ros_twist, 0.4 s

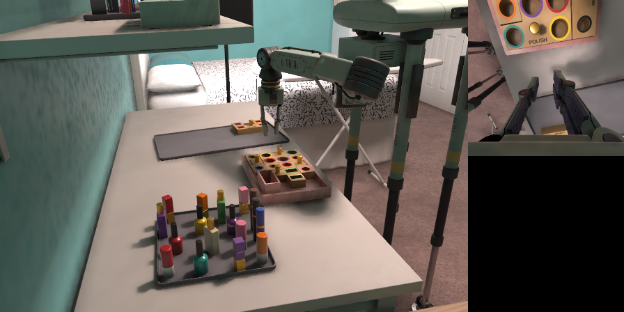R 512 -29 897, 0 1 -100, 97 -25 0, 26. Base. Camera 966 1162 1344, -24 -89 -39, -96 27 -4

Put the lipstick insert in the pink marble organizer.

twist: {linear: {x: -0.010, y: -0.262, z: -0.012}, angular: {x: -0.01, y: -0.01, z: 0.10}}
gripper: {position: 0.026}
cmd_vel: {linear: {x: 0.000, y: 0.000}, angular: {z: 0.000}}
